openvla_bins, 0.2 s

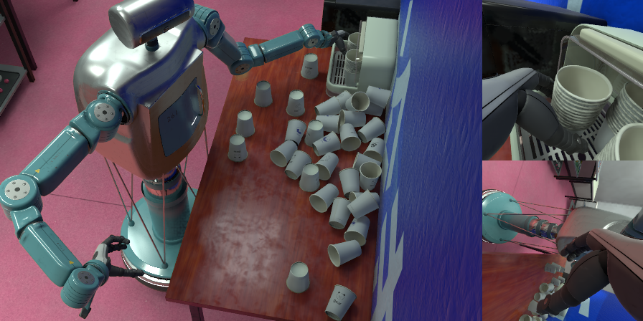R -284 253 1524, 70 11 71, -51 -62 60, 84, tips 15 -3 125, 21 96 126, 4 97 126. L 433 -420 2279, 73 60 32, -31 72 -62, 81, tips 15 2 125, 22 -94 126, 4 -94 126. Base. Camera 1614, -3 -62 -78

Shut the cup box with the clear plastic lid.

128 128 128 128 128 128 224 128 128 128 128 128 128 128 128 128 122 123 125 128 128 128 214 128 128 128 128 128 128 128 128 128 128 128 128
